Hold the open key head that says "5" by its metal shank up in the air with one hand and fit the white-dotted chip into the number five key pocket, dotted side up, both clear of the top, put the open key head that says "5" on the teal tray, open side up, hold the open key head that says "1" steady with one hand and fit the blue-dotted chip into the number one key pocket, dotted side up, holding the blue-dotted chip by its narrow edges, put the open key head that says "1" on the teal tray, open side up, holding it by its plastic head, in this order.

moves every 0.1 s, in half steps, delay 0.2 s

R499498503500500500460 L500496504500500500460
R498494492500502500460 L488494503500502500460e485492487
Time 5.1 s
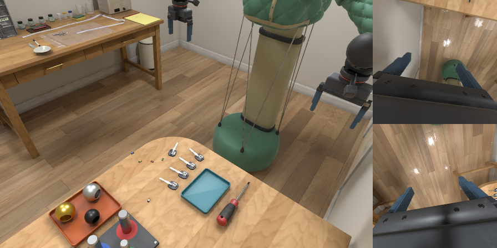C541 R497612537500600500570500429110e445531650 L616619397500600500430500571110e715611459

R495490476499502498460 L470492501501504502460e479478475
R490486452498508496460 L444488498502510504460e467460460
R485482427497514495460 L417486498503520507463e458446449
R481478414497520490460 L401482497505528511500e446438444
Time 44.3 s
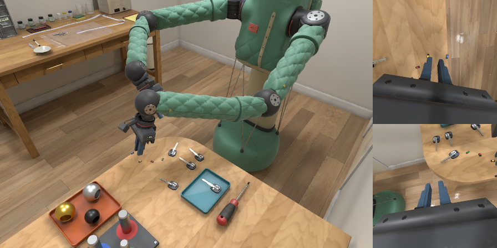C541 R482665453553571454434500425018e452616606 L457674411478597488448499585015e589646459

L483506510
hold
hold
hold
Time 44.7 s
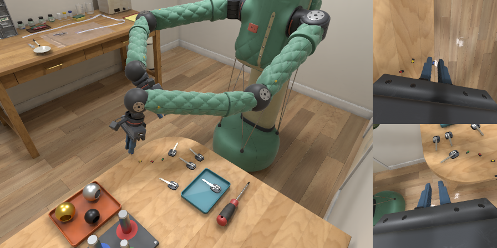C541 R482665453553571454434500425018e452616606 L450677415479597485443500582015e581644465

L503510501
L504522500
R503498501 L504522500500502500500
L504512500
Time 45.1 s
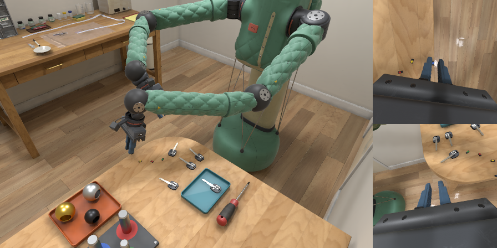C541 R482665454553571454434500425018e452616606 L450679415479597485443500582015e581644465

L504504500
L504500500
hold
hold
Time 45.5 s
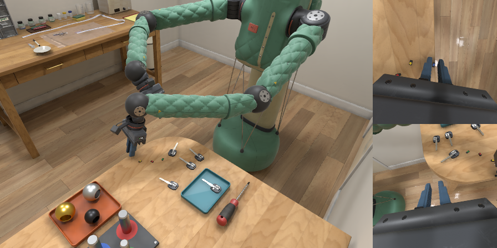C541 R482665454553571454434500425018e452616606 L450682415479597485444500583015e581646465

L503496501500498500500
hold
R504496500 L503494501
hold
L504494500
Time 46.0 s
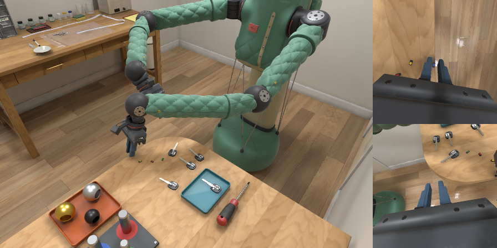C541 R482665454553571454434500425018e452616606 L450682415479597485443500582015e581646466

L504494500
hold
hold
hold
hold
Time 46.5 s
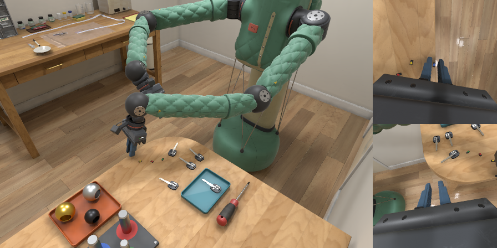C541 R482665454553571454434500425018e452616606 L450681415479597485443500582015e581646465

hold
L503498501
L503500501
hold
L504494500
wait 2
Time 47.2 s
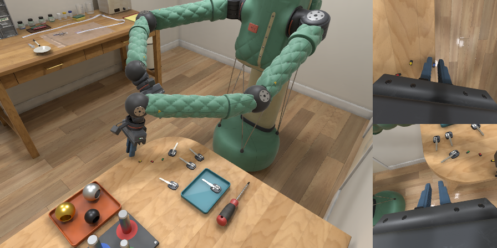C541 R482665454553571454434500425018e452616606 L450682415479597485443500582015e581646466

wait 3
L503498501
L503500501
hold
L504494503
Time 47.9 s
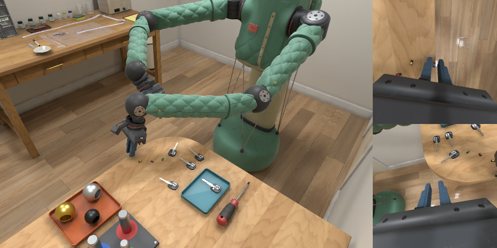C541 R482665454553571454434500425018e452616606 L450682415479597485443500582015e581646465

hold
hold
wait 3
L503496501500498500491
hold
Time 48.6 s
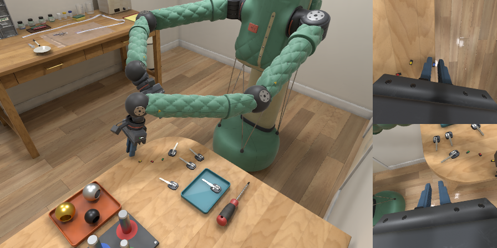C541 R482665454553571454434500425018e452616606 L450681415479597485443500582015e581646465

hold
hold
hold
L504496500500500500497
hold
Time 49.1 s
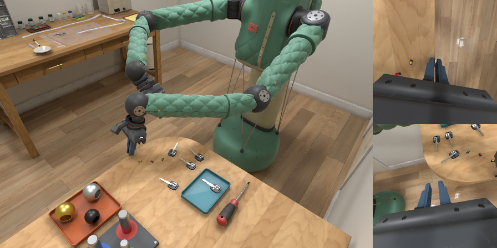C541 R482665454553571454434500425018e452616606 L450681415479597485442500582005e581646466

hold
L503496501501500502507
L510490497500504500500
L522478491500508500500
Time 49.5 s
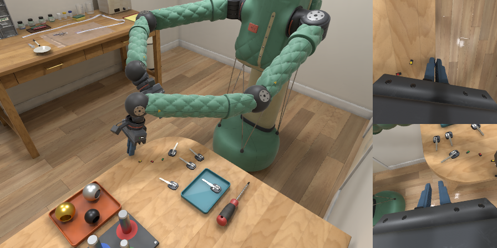C541 R482665454553571454434500425018e452616606 L450681415479597485442500582005e581646466

L540464483501522497500
L564460471502542495500
R506498490 L581464465502560495500
R515502475 L588482466502568495500e552494460
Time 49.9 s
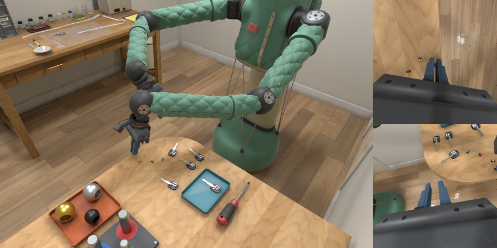C541 R482665454553571454434500425018e452616606 L456677412479597487453501588005e585646462

R524506453 L586494467503572496500e551494462
R531510430 L588498466504574498500
R542512413e547520395 L586498467504574500500
R545512405e556518386 L588496466503574501500
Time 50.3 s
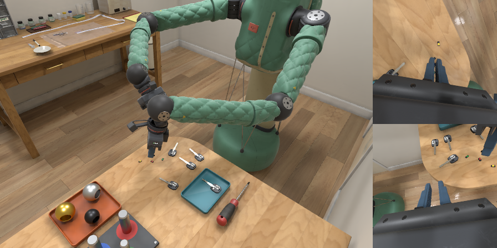C541 R485666446553571454434500425018e454616601 L474674405479598499500501600005e599646452

R543510406e562518385 L591496467502570504500
R544512408498500501500 L593498468503564505500
R542512408 L581508474503548505500
R540512412 L555518489502524504500
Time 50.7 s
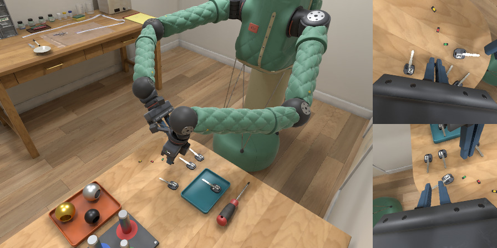C541 R494670426554571454435501424018e464618581 L493674398480597512551500586005e614647445

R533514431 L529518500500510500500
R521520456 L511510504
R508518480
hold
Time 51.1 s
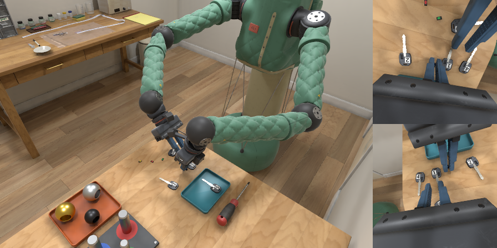C541 R501673410554571454435500424018e477621563 L503677395480597516565501576005e625650442

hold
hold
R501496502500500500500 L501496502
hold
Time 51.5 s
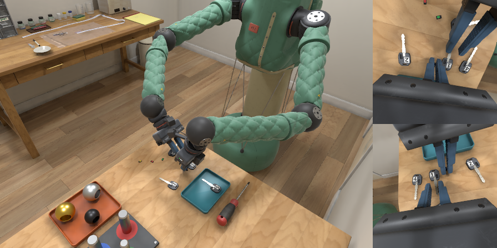C541 R503676407554571454435500424018e480622560 L503678395480597516565501576005e625650442

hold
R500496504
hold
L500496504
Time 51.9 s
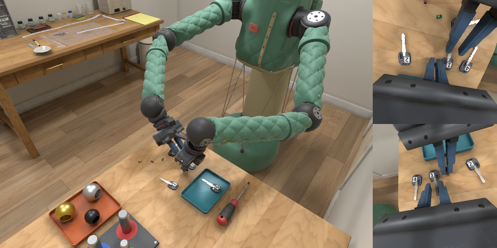C541 R503676407554571454435500424018e480622559 L503678395480597516565501576005e625650442

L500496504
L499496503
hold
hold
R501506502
